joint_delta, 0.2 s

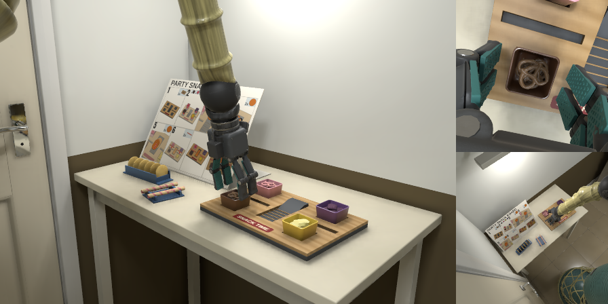R joints 139 -2 5 116 -19 -12 32, 701 -177 67, 20 -2 -98, -15 -99 -1, 76. Torso joints 659. Base. Camera -22 -773 417, 73 63 -27, 65 -76 0

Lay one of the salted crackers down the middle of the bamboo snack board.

R524461524482557444568500 T499 B500500500
